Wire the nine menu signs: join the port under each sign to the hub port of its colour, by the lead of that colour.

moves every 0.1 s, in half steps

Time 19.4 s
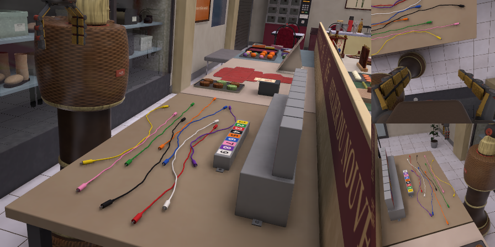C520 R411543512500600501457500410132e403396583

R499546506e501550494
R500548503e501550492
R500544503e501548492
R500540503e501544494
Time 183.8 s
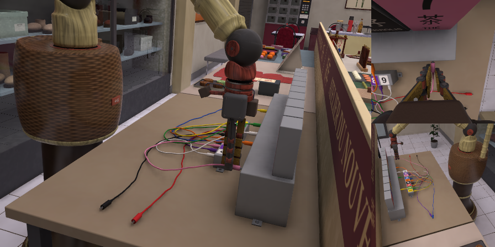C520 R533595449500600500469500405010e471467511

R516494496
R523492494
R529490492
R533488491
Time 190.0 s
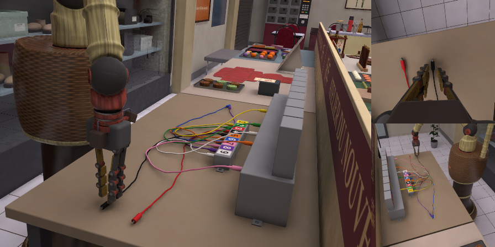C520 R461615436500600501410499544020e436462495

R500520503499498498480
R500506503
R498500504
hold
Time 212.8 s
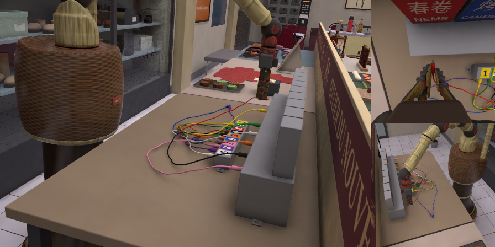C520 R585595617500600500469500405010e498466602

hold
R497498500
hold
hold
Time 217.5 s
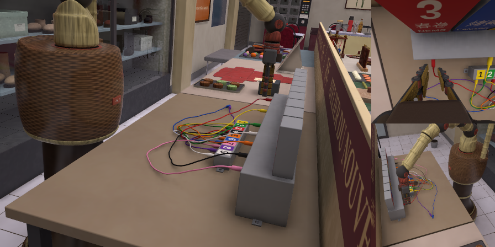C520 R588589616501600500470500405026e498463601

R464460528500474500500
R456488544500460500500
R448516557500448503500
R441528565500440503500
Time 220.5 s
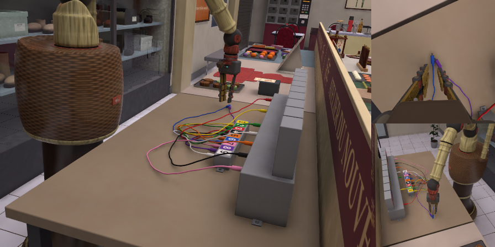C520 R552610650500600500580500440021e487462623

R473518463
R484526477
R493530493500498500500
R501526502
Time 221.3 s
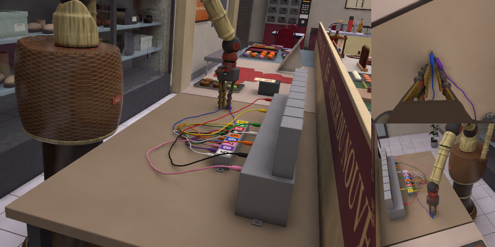C520 R552618650500600500580500440018e489467623

R511496519
R514496519
R512496516
R505496511
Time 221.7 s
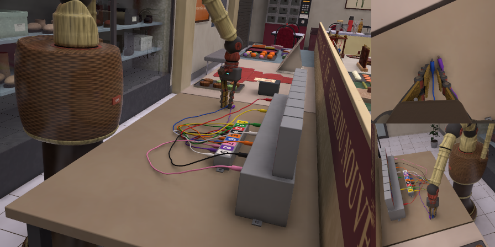C520 R555618654500600500580500440018e490470625

hold
R498496501
R499496498500500500482
hold
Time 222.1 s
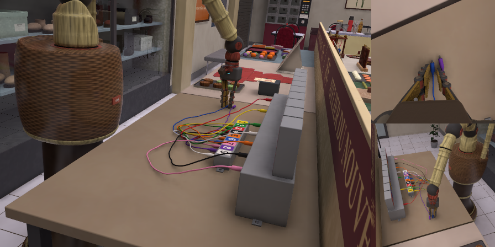C520 R555618654500600500580500440018e490470625

hold
hold
hold
hold
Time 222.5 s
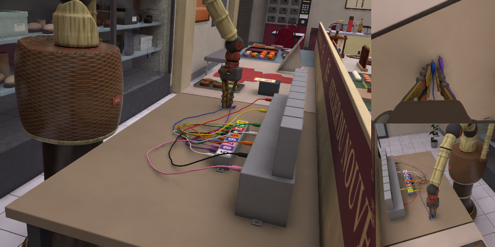C520 R555618654500600500580500440011e490470625

hold
hold
hold
hold
R498492497
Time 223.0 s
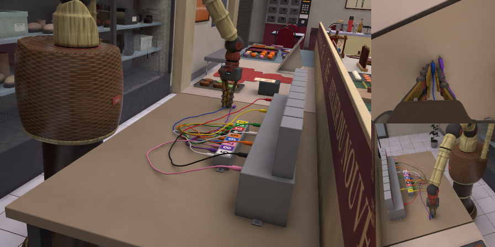C520 R555618654500600500580500440010e490470625

R498484494502502499500
R499462486502506499500
R501436477500508500500
R505404467500512500500
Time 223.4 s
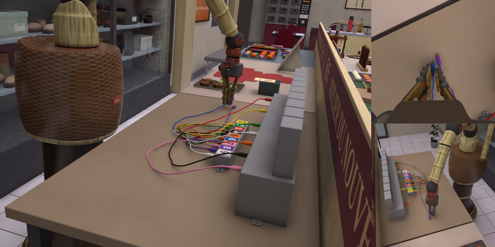C520 R556611652500600500578500438010e488464623

R508388453498518501500
R512384435498530501500
R516400419498544501500
R519434410501558502500
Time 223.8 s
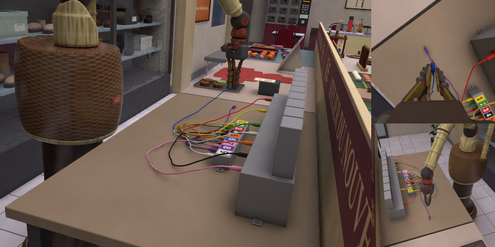C520 R558589639501600500563500422010e484448613

R522468403501566502500
R520488402498570501500
R520494402498570501500
R517496404500570500500
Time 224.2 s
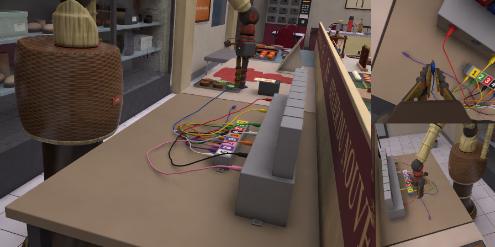C520 R563585619500600500518500402010e485445602

R521500406499568498500
R533512412497560500500
R546528423498548501500
R552540445500528500500
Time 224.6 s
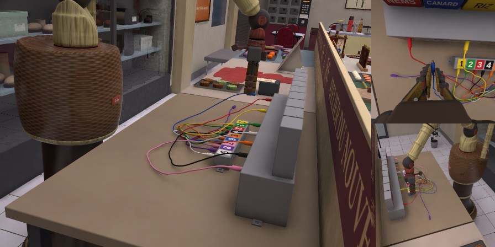C520 R570588600499600500474500403010e491451593

R548540468499512498500
R529524486
R512508496
R502496499
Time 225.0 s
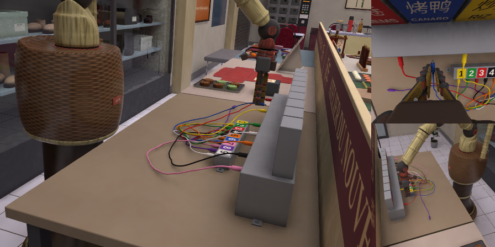C520 R578595596499600500469499405010e496459591

hold
hold
hold
R503498498
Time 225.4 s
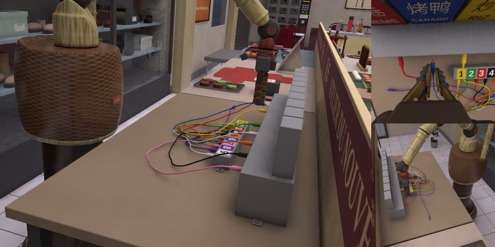C520 R578595596500600500469500405010e496459590

R508498497
R511496495
R511496495
R511496495
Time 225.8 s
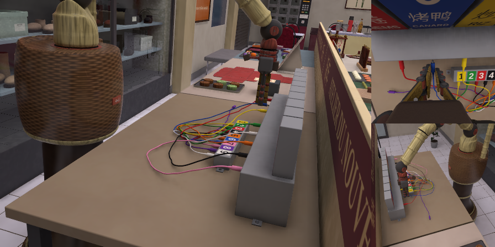C520 R581595595500600500469500405010e497461590

R511496495
R511496495
R515494494500500497500
R521492492
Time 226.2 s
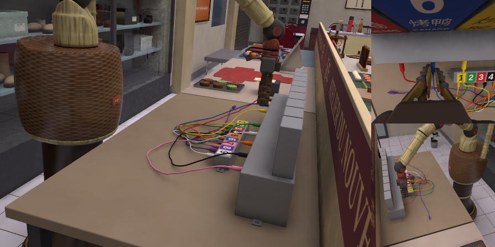C520 R582595595498600500469499405010e498463590

R527490490
R533490488
R538488488
R535488487
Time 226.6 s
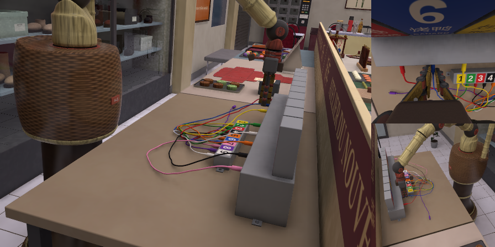C520 R584595594496600501469499405011e500467589

R527486490
R515488494
R503492498
R496492501
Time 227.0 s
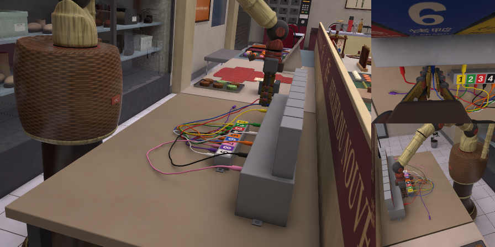C520 R584595594498600501469500405010e500466589

R491494501
R490494500
hold
hold
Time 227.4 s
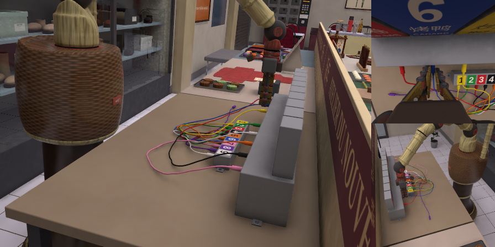C520 R584596594500600500469500405010e498463589

R494494499
R494494499500500500500
hold
hold
R493494500500500500516
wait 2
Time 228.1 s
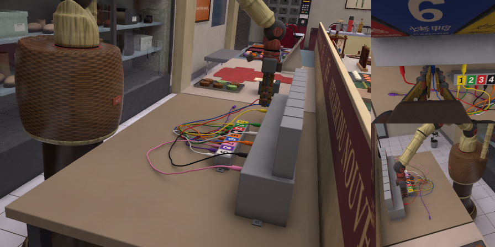C520 R584596594500600500469500405010e498463589

hold
hold
hold
hold
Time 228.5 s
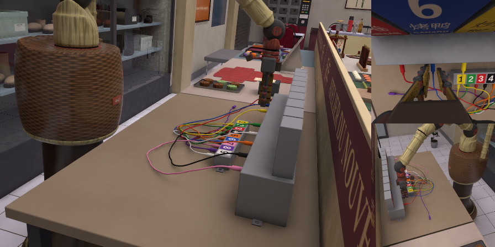C520 R583595594500600500469500405025e498462589

hold
R499494498
R496488501
R491478501
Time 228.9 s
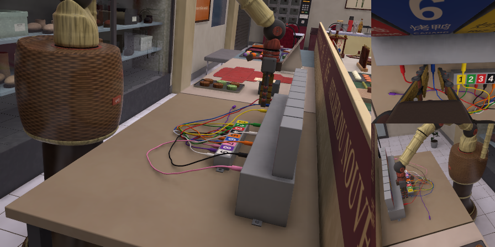C520 R583595594500600500469500405026e498462589

R487460502
R481446508500496500500
R478440524500486500500
R473454541500474500500
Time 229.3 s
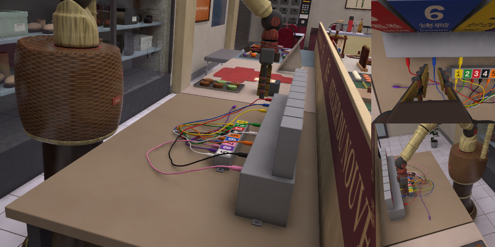C520 R580585597500600500474500404026e494454591

R473478561500458500500
R472502577498444501500
R470508585498436501500
R468508589500434500500
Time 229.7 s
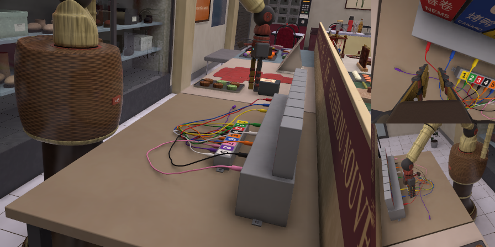C520 R575584612500600499511499401026e491451599

R467506591501434502500
R465504592501434502500
R468506592502434499500
R469506591502434499500
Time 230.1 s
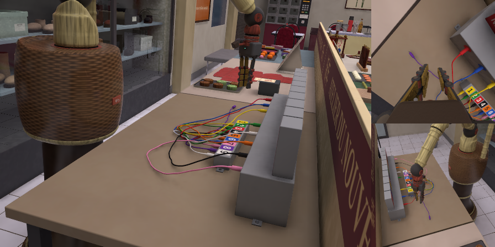C520 R569586632500600500557499418026e488451610

R468506589500434500500
R470514581500440500500
R475534565501452502500
R483554544503466500500
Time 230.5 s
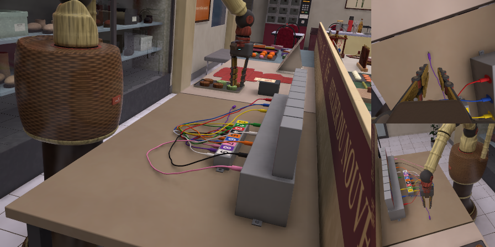C520 R563591650500600499586500449026e487454619

R491568521502482499500
R495568506
R497558500
R496542498
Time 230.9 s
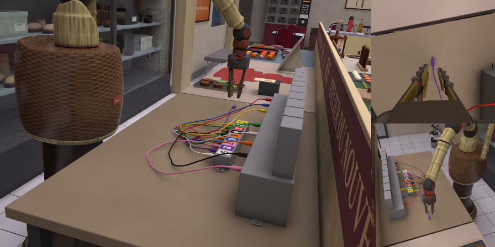C520 R562605653500600499590500457026e490464623

R499524498502500499500
R497508500
R497498500
R496496498
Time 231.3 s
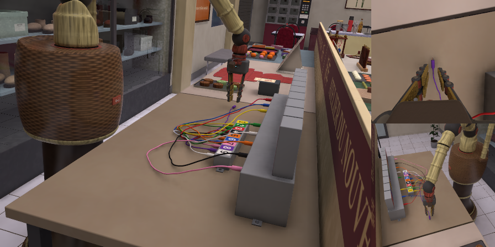C520 R562609653500600500590500457026e491467623

hold
hold
R497504500500500500493
R497512500
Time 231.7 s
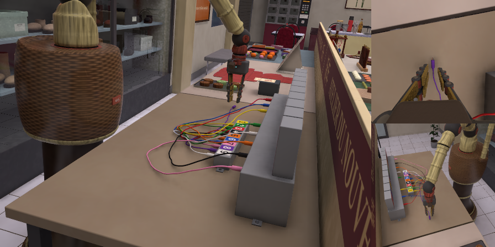C520 R562610653500600500590500457026e491467623

R497526500
R498534501
R498530501
R497518500
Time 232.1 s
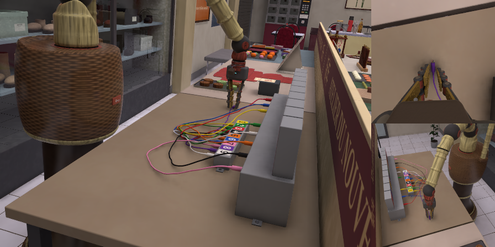C520 R562617653500600500590500457019e492473624

hold
R496498498
hold
R497496500500502500481
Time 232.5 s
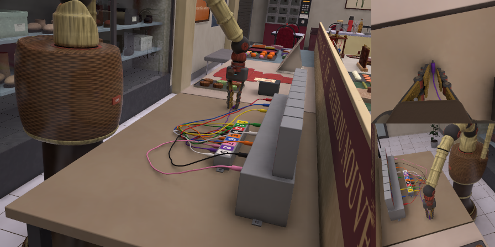C520 R562618653500600500590500456019e493474624

hold
R499498498
hold
hold
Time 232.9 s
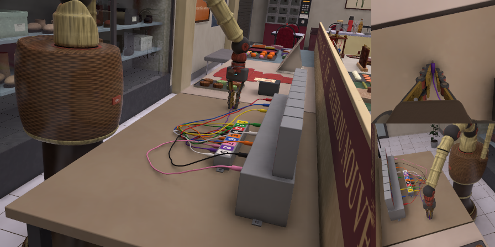C520 R562618653500600500590500456011e493474624

hold
hold
hold
hold
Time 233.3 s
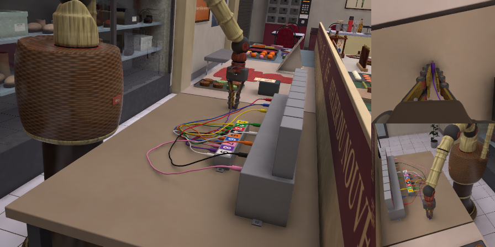C520 R562618653500600500590500456010e493474624

hold
R497490500
R496482498
R496458498
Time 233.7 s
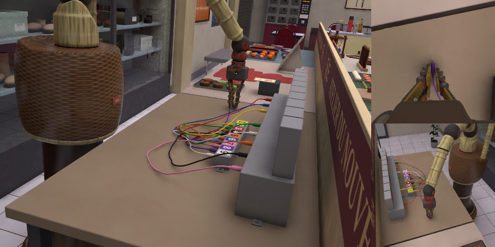C520 R562616653500600500590500456010e492473624

R496432498
R498398501
R496382498
R497384490500504500500
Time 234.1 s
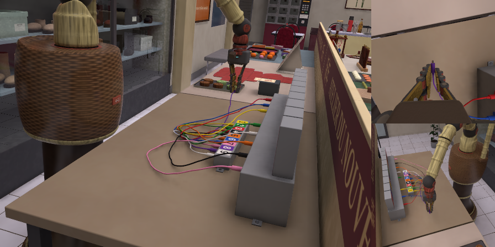C520 R562595653501600500590499456010e488459622

R496402474500510500500
R494440443500524503500
R493474411500536503500
R489496382501548502500
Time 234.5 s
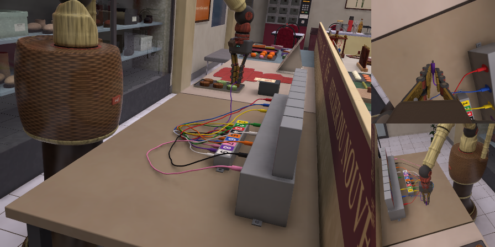C520 R561585639500600500579500439010e484448614

R487496369500556500500
R484496361498560501500
R483496360497560500500
R486496360498560501500
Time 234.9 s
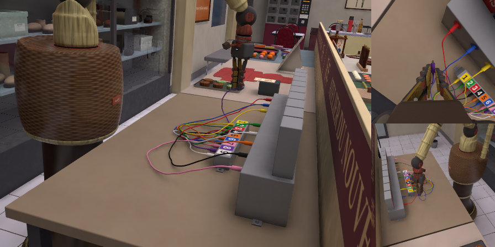C520 R558585610500600501545500411010e483442599

R486498360498560501500
R487498359498560501500
R486498360497558500500
R487496362497558500500
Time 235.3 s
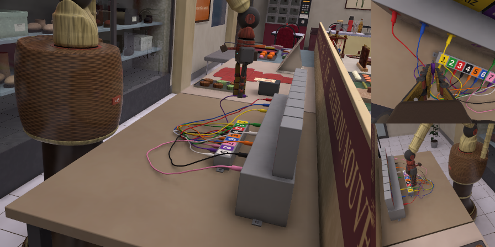C520 R556585580500600501503501400010e482440584

R489498368498556501500
R506512382500548500500
R526530402497536500500
R539542435497522500500
